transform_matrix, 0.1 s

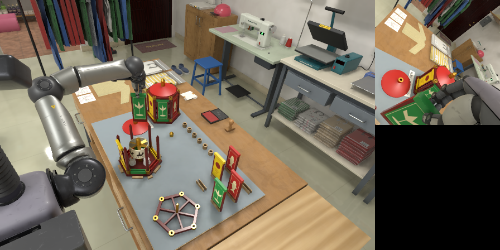R 435 -471 362, -1 0 -100, 85 -52 -1, 8, tips 13 28 104, 20 48 105, 5 48 106, -8 36 47. Base. Camera -423 -147 931, 64 -44 -63, -53 -84 5
matrix: 0.522 0.853 -0.006 0.435 0.853 -0.522 0.002 -0.471 -0.001 -0.006 -1.000 0.362; gripper: 0.008; thumb: 0.013 0.028 0.104; index: 0.020 0.048 0.105; middle: 0.005 0.048 0.106; ring: -0.008 0.036 0.047
base: 0.000 0.000 0.000

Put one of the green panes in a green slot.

matrix: 0.502 0.865 0.000 0.444 0.865 -0.502 0.006 -0.465 0.005 -0.003 -1.000 0.347; gripper: 0.000; thumb: 0.013 0.039 0.101; index: 0.019 0.043 0.103; middle: 0.005 0.042 0.102
